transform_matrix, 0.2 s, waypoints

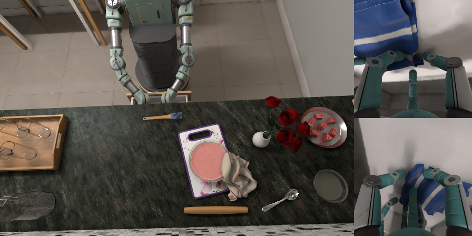R 645 -55 504, 25 13 -96, -94 28 -21, 43, tips 0 -29 147, 27 15 147, -25 14 147. L 648 44 503, 24 -14 -96, -19 96 -19, 43, tips 0 30 147, 25 -14 147, -25 -15 146. Base. Camera 1175 154 1899, -36 -2 -93, 5 100 -4
right matrix: -0.239 -0.938 0.251 0.645 -0.952 0.278 0.131 -0.055 -0.193 -0.207 -0.959 0.504; gripper: 0.043; thumb: 0.000 -0.029 0.147; index: 0.027 0.015 0.147; middle: -0.025 0.014 0.147
left matrix: -0.950 -0.195 0.244 0.648 -0.234 0.962 -0.141 0.044 -0.208 -0.191 -0.959 0.503; gripper: 0.043; thumb: 0.000 0.030 0.147; index: 0.025 -0.014 0.147; middle: -0.025 -0.015 0.146
base: 0.000 0.000 0.000

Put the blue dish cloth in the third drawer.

right matrix: -0.233 -0.938 0.255 0.630 -0.953 0.273 0.132 -0.059 -0.194 -0.213 -0.958 0.541; gripper: 0.044; index: 0.029 0.017 0.147
left matrix: -0.948 -0.192 0.252 0.634 -0.232 0.962 -0.141 0.047 -0.215 -0.192 -0.957 0.540; gripper: 0.042; thumb: 0.000 0.029 0.146; index: 0.024 -0.015 0.147; middle: -0.025 -0.014 0.146
base: 0.000 0.001 0.000
